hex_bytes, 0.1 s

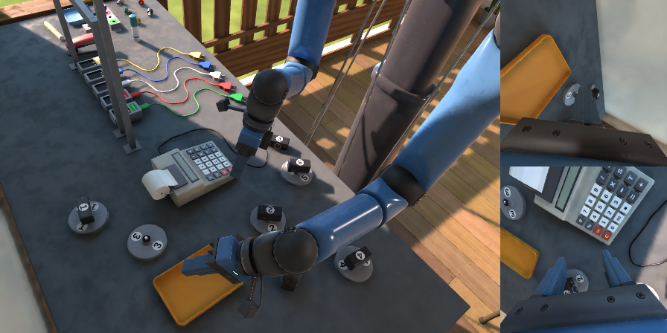R 38 707 574, -22 96 -19, 23 24 94, 62. L -56 690 294, -83 56 7, -56 -83 5, 0. Base. Camera 1678, 7 78 63, 100 -9 0

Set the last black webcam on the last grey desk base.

77594F7C57A67D0816572800800800800800800FC9800800800
